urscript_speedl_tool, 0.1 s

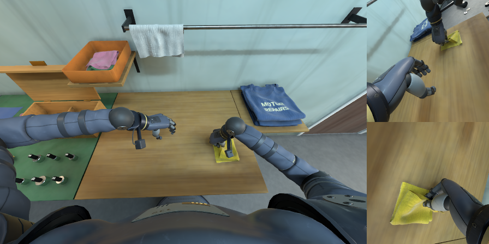R 204 610 278, 50 86 2, -83 47 30, 0, tips 14 40 126, 21 53 126, 3 51 127, -13 47 122, -28 49 109. L -80 492 281, 9 100 5, -87 10 -48, 44, tips 15 -18 124, 21 -76 126, 4 -76 126, -13 -77 122, -28 -78 109. Base. Head -3 54. Camera 1454, 0 81 58, 100 0 0

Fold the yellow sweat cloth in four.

speedl(in_tool([0.015, 0.027, -0.008, 0.03, 0.00, -0.43]), a=5) # right
rq_move(254) # right
set_thumb([0.000, 0.000, 0.000]) # right
set_index([0.000, 0.000, 0.000]) # right
set_middle([0.000, 0.000, 0.000]) # right
set_ring([0.000, 0.000, 0.000]) # right
set_little([0.000, 0.000, 0.000]) # right
speedl(in_tool([0.000, 0.000, 0.000, 0.00, 0.00, 0.00]), a=5) # left
rq_move(140) # left
set_thumb([0.000, 0.000, 0.000]) # left
set_index([0.000, 0.000, 0.000]) # left
set_middle([0.000, 0.000, 0.000]) # left
set_ring([0.000, 0.000, 0.000]) # left
set_little([0.000, 0.000, 0.000]) # left
set_base([0.000, 0.000, 0.00])
set_head([0.00, 0.00])
